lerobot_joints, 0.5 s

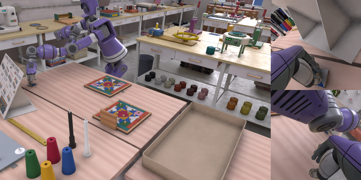R joints 97 5 -77 125 43 -97 64, 339 149 121, 0 0 -100, 73 68 0, 23, tips 15 28 124, 24 66 126, 6 66 126, -10 41 65. L joints 92 13 -14 35 -18 -88 75, 678 381 28, 0 0 -100, -18 -98 0, 8, tips 15 -35 124, 24 -57 126, 7 -58 125, -10 -40 66. Torso joints 403. Base. Camera 692 2011 777, -42 -78 -46, -90 44 7
{"right_j1.pos": 97.0, "right_j2.pos": 4.7, "right_j3.pos": -76.6, "right_j4.pos": 125.4, "right_j5.pos": 42.8, "right_j6.pos": -97.2, "right_j7.pos": 64.1, "right_grip.pos": 24, "right_thumb_x.pos": 14.6, "right_thumb_y.pos": 27.7, "right_thumb_z.pos": 124.0, "right_index_x.pos": 23.6, "right_index_y.pos": 66.2, "right_index_z.pos": 125.8, "right_middle_x.pos": 6.4, "right_middle_y.pos": 65.5, "right_middle_z.pos": 125.6, "right_ring_x.pos": -10.4, "right_ring_y.pos": 40.5, "right_ring_z.pos": 65.4, "left_j1.pos": 91.8, "left_j2.pos": 13.1, "left_j3.pos": -13.8, "left_j4.pos": 35.1, "left_j5.pos": -17.6, "left_j6.pos": -88.0, "left_j7.pos": 74.6, "left_grip.pos": 8, "left_thumb_x.pos": 14.8, "left_thumb_y.pos": -34.7, "left_thumb_z.pos": 124.5, "left_index_x.pos": 23.5, "left_index_y.pos": -56.8, "left_index_z.pos": 126.2, "left_middle_x.pos": 6.7, "left_middle_y.pos": -58.4, "left_middle_z.pos": 125.5, "left_ring_x.pos": -9.8, "left_ring_y.pos": -40.3, "left_ring_z.pos": 65.7, "t1.pos": 403.3, "forward.pos": 0.0, "left.pos": 0.0, "turn_left.pos": 0.0}

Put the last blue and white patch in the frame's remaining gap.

{"right_j1.pos": 97.0, "right_j2.pos": 4.7, "right_j3.pos": -76.6, "right_j4.pos": 125.3, "right_j5.pos": 42.8, "right_j6.pos": -97.1, "right_j7.pos": 64.1, "right_grip.pos": 24, "right_thumb_x.pos": 14.5, "right_thumb_y.pos": 27.7, "right_thumb_z.pos": 123.9, "right_index_x.pos": 24.1, "right_index_y.pos": 66.4, "right_index_z.pos": 125.8, "right_middle_x.pos": 6.4, "right_middle_y.pos": 65.5, "right_middle_z.pos": 125.2, "right_ring_x.pos": -10.4, "right_ring_y.pos": 40.5, "right_ring_z.pos": 65.5, "left_j1.pos": 91.8, "left_j2.pos": 13.0, "left_j3.pos": -13.8, "left_j4.pos": 34.4, "left_j5.pos": -17.6, "left_j6.pos": -87.4, "left_j7.pos": 74.9, "left_grip.pos": 2, "left_thumb_x.pos": 14.7, "left_thumb_y.pos": -36.7, "left_thumb_z.pos": 124.4, "left_index_x.pos": 23.5, "left_index_y.pos": -52.0, "left_index_z.pos": 125.5, "left_middle_x.pos": 6.7, "left_middle_y.pos": -55.6, "left_middle_z.pos": 124.7, "left_ring_x.pos": -9.8, "left_ring_y.pos": -40.3, "left_ring_z.pos": 64.7, "t1.pos": 403.3, "forward.pos": -0.1, "left.pos": 0.2, "turn_left.pos": 0.0}
